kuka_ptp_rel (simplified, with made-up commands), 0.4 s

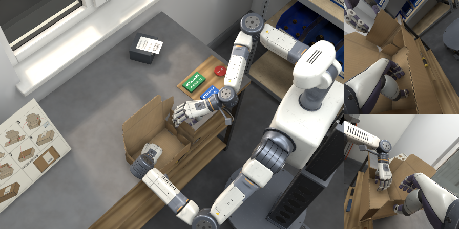R joints 89 9 -106 116 12 -56 92, 440 189 952, 32 37 -87, 57 66 49, 50, tips 14 12 125, 21 76 125, 4 77 126, -12 77 122, -28 79 109. L joints 13 50 -5 95 88 -82 -81, 488 345 819, 22 -3 -97, -8 100 -5, 40, tips 11 -15 125, 21 -71 126, 4 -70 125, -12 -70 121, -27 -72 109. Torso joints 659. Base. Camera 8 929 2538, 27 -41 -87, -82 -57 1

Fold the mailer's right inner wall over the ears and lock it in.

R: PTP_REL {A1 1.02, A2 -7.03, A3 -0.31, A4 -10.83, A5 6.03, A6 7.11, A7 -3.34}
R: GRIP(32.4)
R: SET_thumb({thumb_x 0.8, thumb_y 14.2, thumb_z -2.4})
R: SET_index({index_x 0.2, index_y -2.0, index_z -1.4})
R: SET_middle({middle_x 0.0, middle_y -1.3, middle_z -1.3})
R: SET_ring({ring_x 0.0, ring_y -5.2, ring_z 0.0})
R: SET_little({little_x 0.4, little_y -5.6, little_z 0.0})
L: PTP_REL {A1 -0.07, A2 0.06, A3 0.04, A4 0.19, A5 0.01, A6 0.03, A7 0.12}
L: GRIP(18.7)
L: SET_thumb({thumb_x 2.6, thumb_y -6.5, thumb_z -1.4})
L: SET_index({index_x 0.2, index_y 1.6, index_z -1.4})
